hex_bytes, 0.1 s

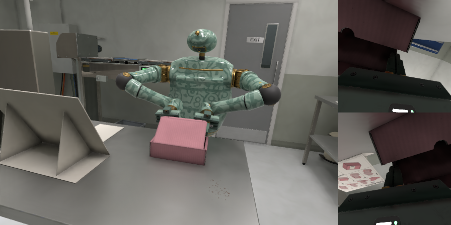R -19 307 833, -27 21 -94, 95 -9 -29, 2. L 162 307 789, -20 19 -96, 98 9 -19, 2. Base. Camera 400, 1 28 96, 100 -4 0

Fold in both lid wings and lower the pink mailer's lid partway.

800800800800800800FFF800800800800800800FFF800800800
